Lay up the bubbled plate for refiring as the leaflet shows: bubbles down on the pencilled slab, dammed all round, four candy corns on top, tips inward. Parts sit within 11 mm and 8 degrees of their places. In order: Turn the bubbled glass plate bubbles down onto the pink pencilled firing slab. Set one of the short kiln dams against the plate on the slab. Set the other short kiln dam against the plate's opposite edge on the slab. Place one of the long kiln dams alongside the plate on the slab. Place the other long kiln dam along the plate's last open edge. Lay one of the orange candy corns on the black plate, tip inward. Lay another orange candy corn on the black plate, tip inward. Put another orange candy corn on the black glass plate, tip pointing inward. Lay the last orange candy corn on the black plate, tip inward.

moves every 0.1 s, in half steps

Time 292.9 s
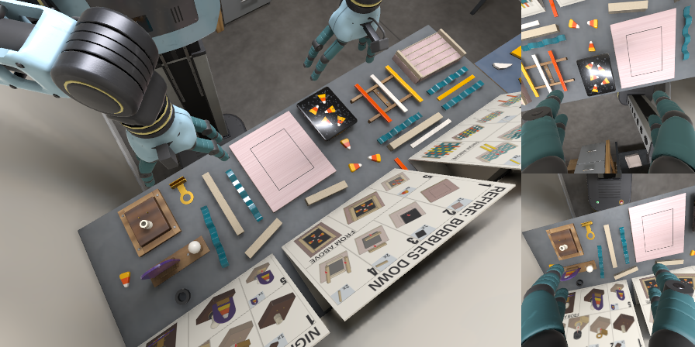C572 R466599289500600500594500535112t519434631i519566631m481566631r481434631e391543309 L541611351500600500406500466111t519566631i519434631m481434631r481566631e553569425

R496500502 L496498502
B501504505
B503515516
L502500504 B506529530
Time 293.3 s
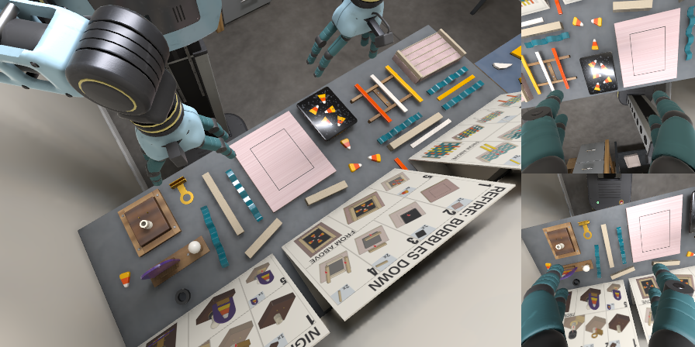C572 R471599290501600500593499538112t519434631i519566631m481566631r481434631e396543309 L544610354500600500407500463111t519566631i519434631m481434631r481566631e555569428

B508540542
B509547550
B508548551
B508543546
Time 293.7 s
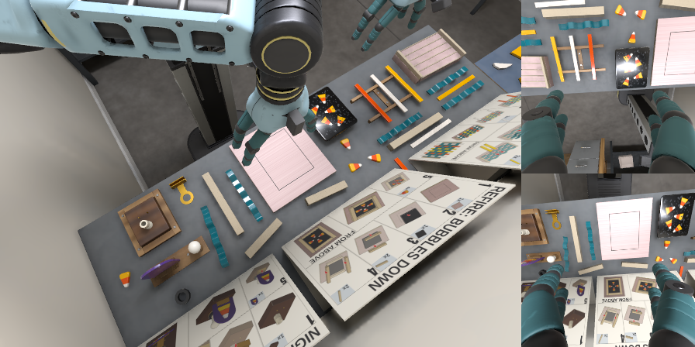C572 R509600302499600500586501550112t519434631i519566631m481566631r481434631e427543309 L573612376499600500413499450111t519566631i519434631m481434631r481566631e568569449

B506533536
B504519521
R483498493
hold
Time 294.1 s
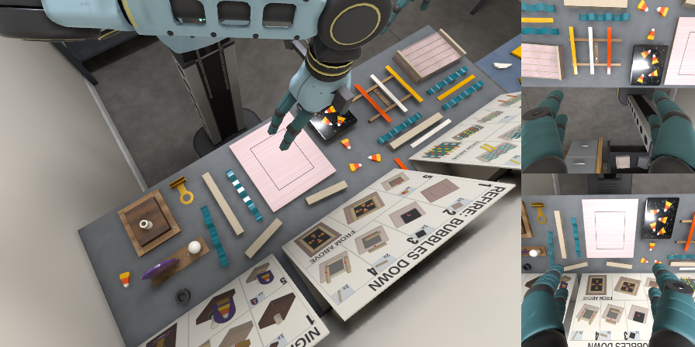C572 R519599307500600500584500555112t519434631i519566631m481566631r481434631e442543310 L579611385499600500416499445111t519566631i519434631m481434631r481566631e574569460

hold
hold
hold
hold
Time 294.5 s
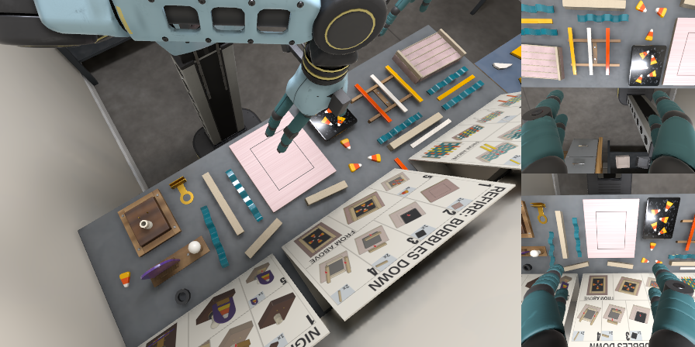C572 R519599307499600500584500555112t519434631i519566631m481566631r481434631e442543311 L579611385499600500416499445111t519566631i519434631m481434631r481566631e574569460

hold
hold
hold
hold
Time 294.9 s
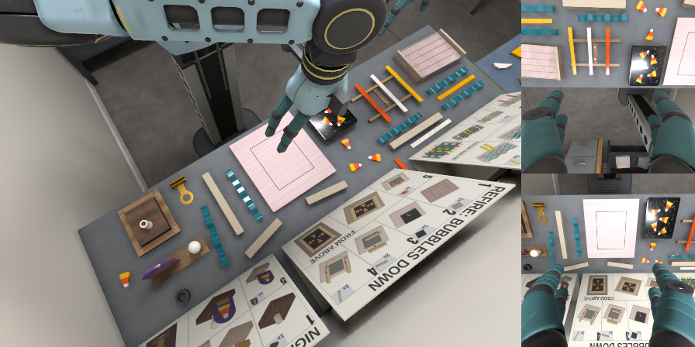C572 R519599307500600500584500555112t519434631i519566631m481566631r481434631e442543310 L578611384500600500416500446111t519566631i519434631m481434631r481566631e574569460

hold
hold
Lt500501500i500499500m500499500r500501500
Lt500508496i500492496m500492496r500508496
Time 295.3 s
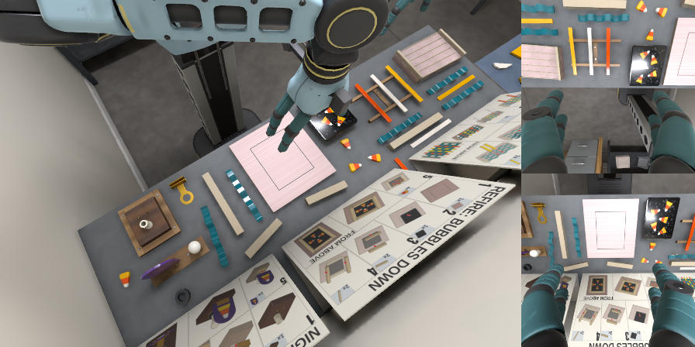C572 R519599307500600500584500555112t519434631i519566631m481566631r481434631e442543311 L579611385499600500416499446111t519567631i519433631m481433631r481567631e574569460

Lt500518490i500482490m500482490r500518490
Lt500524484i500476484m500476484r500524484
Lt500520486i500479485m500479485r500521485
hold
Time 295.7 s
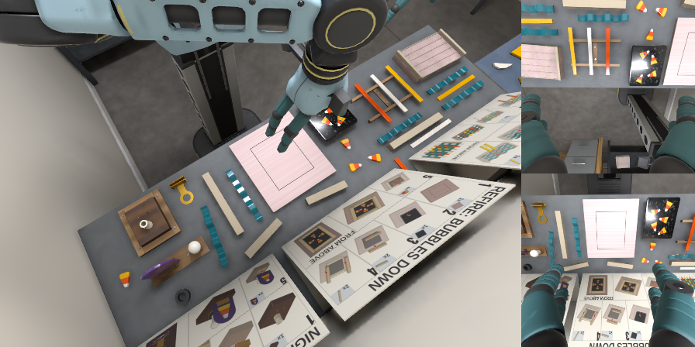C572 R519599307500600500584500555112t519434631i519566631m481566631r481434631e442543311 L579611384499600500416500446111t519592615i519410616m481410616r481590616e574569460

hold
Lt500501499
hold
Rt500499499i500502499m500502499r500498499
Rt500492496i500509496m500509496r500491496
Rt500482490i500518490m500518490r500482490
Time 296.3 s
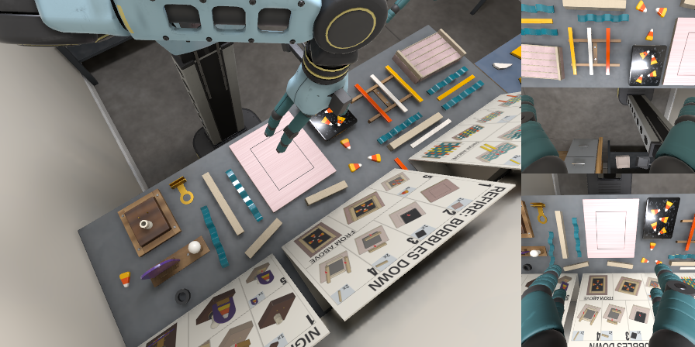C572 R519599307500600500584500555112t519429629i519570629m481570629r481430629e442543311 L579611384499600500416500446111t519594613i519407614m481407614r481593614e574569460

Rt500476485i500524485m500524485r500476485
Rt500480486i500521485m500521485r500479485
hold
hold
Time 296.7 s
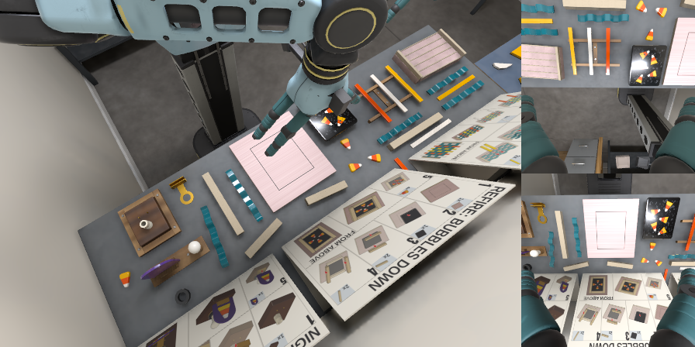C572 R519599307500600500584500555112t519407614i519593614m481593614r481407614e442543311 L579611384499600500416500446111t519594613i519407614m481407614r481593614e574569460

hold
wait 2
L496504502498498501500
L497512499497494504500
L497524495496490506500e507524501
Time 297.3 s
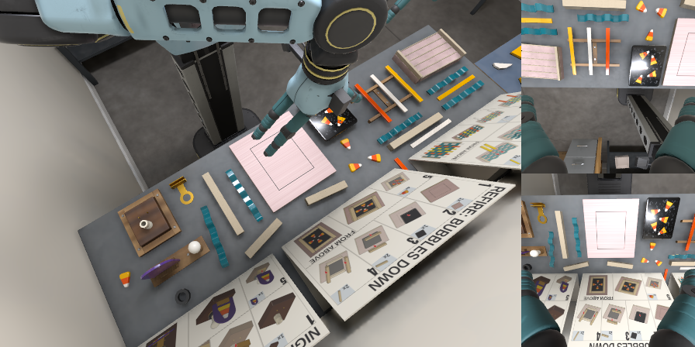C572 R519599307500600500584500555112t519406613i519594613m481594613r481406613e442543311 L579612384499600499417499445111t519594613i519407614m481407614r481593614e574569460

L495538489494486510500e512540496
L490552480492484511500e515552495
L483562471491482513500e518558491
L473572460490482516500e523564479
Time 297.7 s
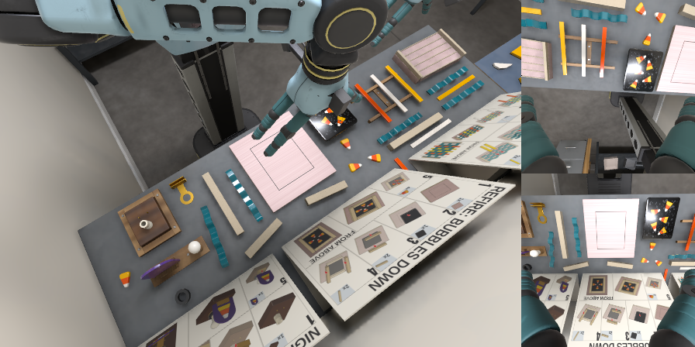C572 R519599307500600500584500555112t519406613i519594613m481594613r481406613e442543311 L578619382493600495422491438111t519594613i519407614m481407614r481593614e576576459

L460578448490484516500
L449580439492488515500e529572456
L435580430496492513500e531572442
L424578426498496510500e531558428
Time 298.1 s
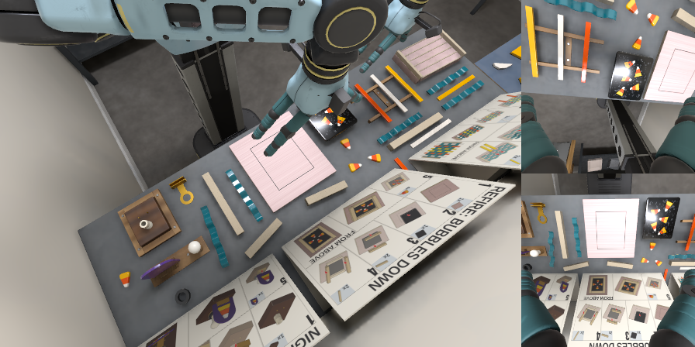C572 R519599307500600500584500555112t519406613i519594613m481594613r481406613e442543310 L571632373484598491428482432111t519594613i519407614m481407614r481593614e580587453

L416574428500500504500e530532422
L415568434502504499500e528510418
L420562444504506494500e524494416
L429558458505508488500e520486416
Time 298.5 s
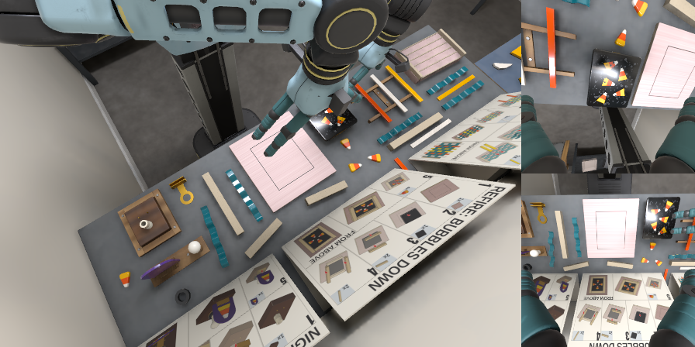C572 R519599307500600500584500555112t519406613i519594613m481594613r481406613e442543311 L558644361482598493428482433111t519594613i519407614m481407614r481593614e584592440

L443554471507506483500e515478420
L459548481508506480500e512470427
L473540491508506480500e508466437
Re500502500 L485534497506504481500e503466449
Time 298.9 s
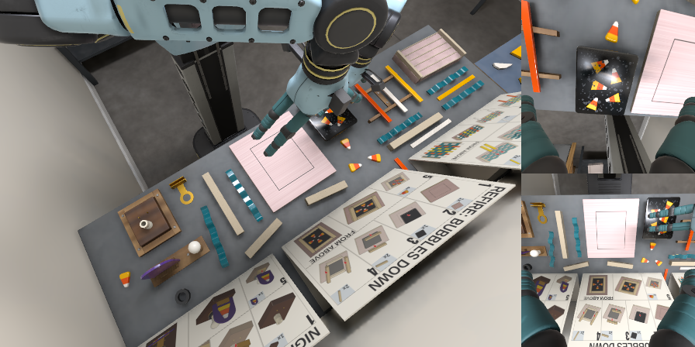C572 R519599307500600500584500555112t519406613i519594613m481594613r481406613e442543311 L551653357491600498425492435111t519594613i519407614m481407614r481593614e586588428

L494526501505502484500e501472463
L497518504503502487500e499476471
hold
L499502503500500496500
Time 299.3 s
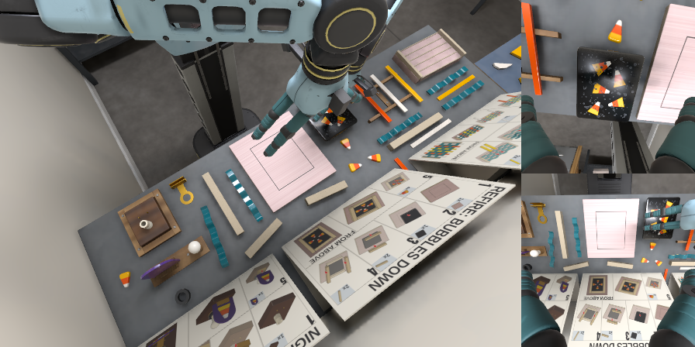C572 R519599307500600500584500555112t519406613i519594613m481594613r481406613e442543311 L550656358499600500423499436111t519594613i519407614m481407614r481593614e586584423

L498500501501500497500
hold
hold
hold
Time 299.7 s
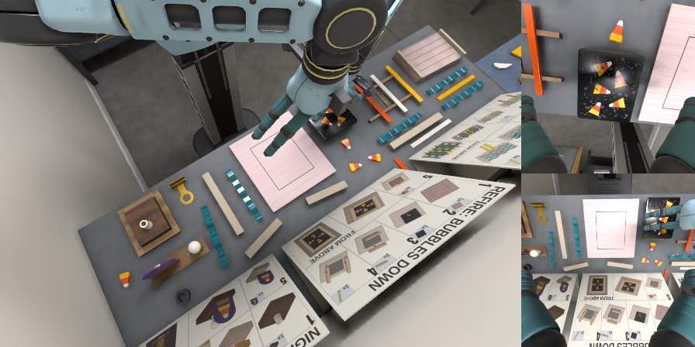C572 R519599307500600500584500555112t519406613i519594613m481594613r481406613e442543311 L551657358500600500423500436111t519594613i519407614m481407614r481593614e586583422

hold
hold
L496498502
L495498503
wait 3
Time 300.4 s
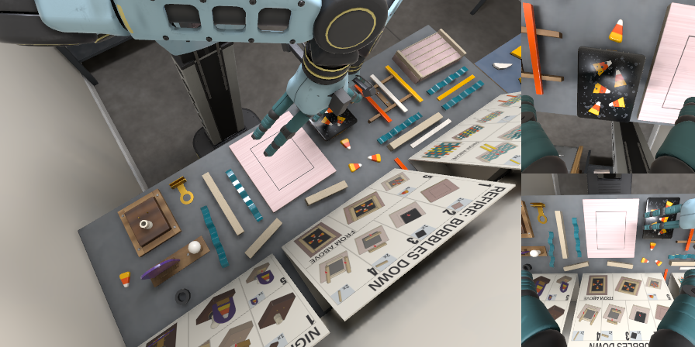C572 R519599307500600500584500555112t519406613i519594613m481594613r481406613e442543311 L550657358500600500423500436111t519594613i519407614m481407614r481593614e586583422

R494508501506500490500t500504503i500496503m500496503r500504503 L496498502t500496503i500504503m500504503r500496503
R490518503512498480500t500509507i500493506m500493506r500507506 L495496503t500491507i500506505m500506505r500494505
R486532503521498467500t500502502i500496504m500496504r500504504 L495496503499500498500t500498502i500505504m500505504r500495504
R482542505527496457500t500504503i500496503m500496503r500504503 Lt500497502i500505503m500505503r500495503
